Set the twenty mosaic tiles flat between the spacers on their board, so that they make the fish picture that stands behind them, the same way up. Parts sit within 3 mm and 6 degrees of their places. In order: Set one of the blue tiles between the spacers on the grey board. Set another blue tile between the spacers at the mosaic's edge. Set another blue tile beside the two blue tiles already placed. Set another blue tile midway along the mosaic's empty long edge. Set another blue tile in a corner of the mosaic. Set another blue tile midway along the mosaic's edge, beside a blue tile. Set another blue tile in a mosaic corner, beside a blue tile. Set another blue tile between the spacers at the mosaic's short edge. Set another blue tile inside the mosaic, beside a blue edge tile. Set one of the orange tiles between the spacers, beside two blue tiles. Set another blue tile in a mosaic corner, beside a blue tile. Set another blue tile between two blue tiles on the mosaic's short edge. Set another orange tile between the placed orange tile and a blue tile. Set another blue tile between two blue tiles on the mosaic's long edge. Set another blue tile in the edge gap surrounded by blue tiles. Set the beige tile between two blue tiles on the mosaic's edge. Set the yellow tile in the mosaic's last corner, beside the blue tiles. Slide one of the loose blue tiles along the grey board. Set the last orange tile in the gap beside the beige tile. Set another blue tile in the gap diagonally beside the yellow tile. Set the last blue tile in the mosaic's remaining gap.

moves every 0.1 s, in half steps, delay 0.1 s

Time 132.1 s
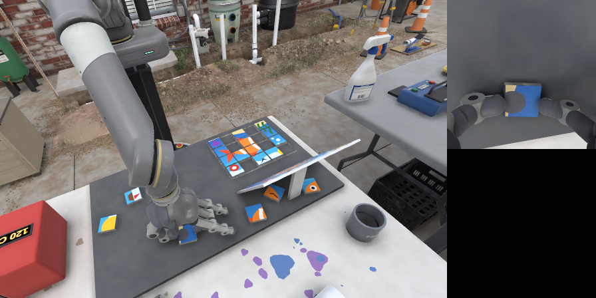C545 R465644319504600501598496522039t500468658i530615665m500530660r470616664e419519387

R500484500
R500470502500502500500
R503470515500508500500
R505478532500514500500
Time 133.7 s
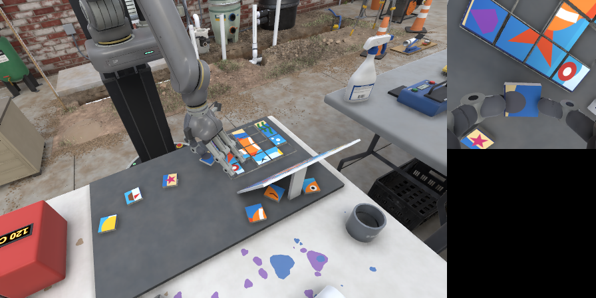C545 R479634382505600496580494440039t500468658i530615665m500531661r470616665e438481418

R541508603500542500500
R542512599500540500500
R539516586500534500500
R531518567500528500500
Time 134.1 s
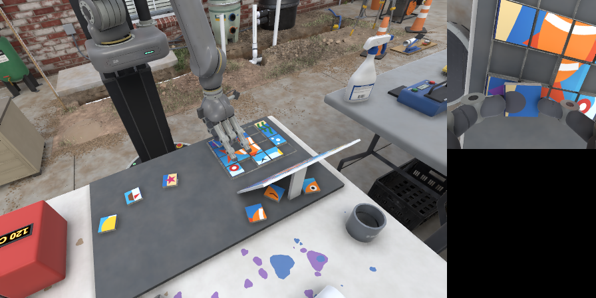C545 R489636404504600495557493418039t500468658i530615665m500531661r470616665e452478434

R522518544500520500500
R514516526500512500500
R507508512500506500500
hold
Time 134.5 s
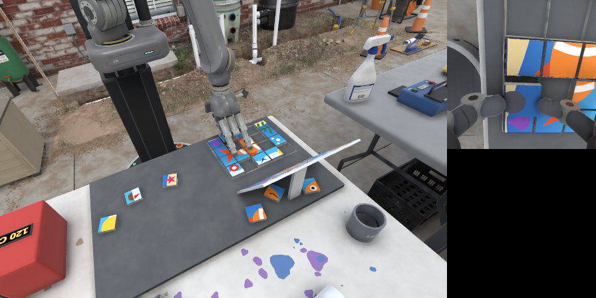C545 R493640413503600494545493411039t500468658i530615665m500531661r470616665e460481443

R500500500
hold
R500502500
R500510500
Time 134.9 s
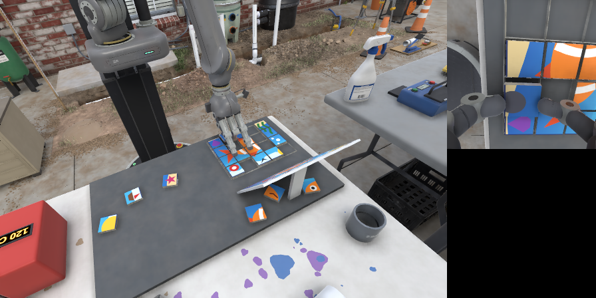C545 R493640413503600494545493411039t500468658i530615665m500531661r470616665e460481444

R500518498
R500516498
R500510500
hold
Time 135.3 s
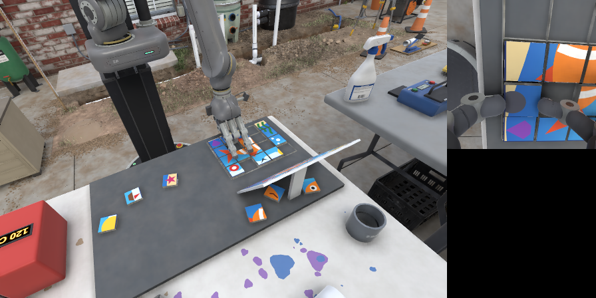C545 R493644413503600494545493411039t500468658i530615665m500531661r470616665e462484442

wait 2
Rt500501499i500502499m500498499r500502499
Rt500501500i500501500m500499500r500501500
Rt500498500m500502500
hold
